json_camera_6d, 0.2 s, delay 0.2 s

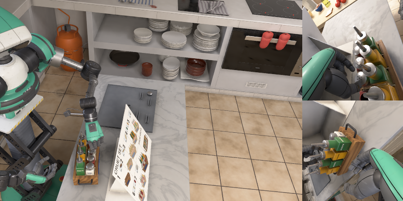R -454 280 1285, 30 -55 78, 56 76 33, 30, tips 15 24 125, 21 70 125, 4 69 125, -12 70 122, -28 72 109. L -287 226 1379, -8 75 65, -35 -64 69, 14, tips 16 -26 124, 15 -68 125, 7 -42 71, -10 -41 63, -21 -39 59. Base. Camera 1232, 9 -75 -66
{"right": {"position": [-0.454, 0.280, 1.285], "rotation": [0.773, -0.341, -0.535, 0.561, 0.761, 0.325], "gripper": 0.030, "thumb": [0.015, 0.024, 0.125], "index": [0.021, 0.070, 0.125], "middle": [0.004, 0.069, 0.125], "ring": [-0.012, 0.070, 0.122], "little": [-0.028, 0.072, 0.109]}, "left": {"position": [-0.287, 0.226, 1.379], "rotation": [-0.935, 0.171, -0.310, -0.345, -0.636, 0.690], "gripper": 0.014, "thumb": [0.016, -0.026, 0.124], "index": [0.015, -0.068, 0.125], "middle": [0.007, -0.042, 0.071], "ring": [-0.010, -0.041, 0.063], "little": [-0.021, -0.039, 0.059]}, "base": [0.000, 0.000, 0.000]}

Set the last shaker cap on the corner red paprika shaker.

{"right": {"position": [-0.454, 0.280, 1.286], "rotation": [0.773, -0.341, -0.535, 0.561, 0.761, 0.325], "gripper": 0.030, "thumb": [0.015, 0.024, 0.124], "index": [0.021, 0.070, 0.125], "middle": [0.004, 0.069, 0.125], "ring": [-0.012, 0.070, 0.122], "little": [-0.028, 0.071, 0.109]}, "left": {"position": [-0.278, 0.164, 1.328], "rotation": [-0.892, 0.240, -0.383, -0.445, -0.612, 0.653], "gripper": 0.014, "thumb": [0.016, -0.025, 0.124], "index": [0.015, -0.068, 0.125], "middle": [0.007, -0.043, 0.073], "ring": [-0.010, -0.041, 0.066], "little": [-0.022, -0.040, 0.059]}, "base": [0.000, 0.000, 0.000]}
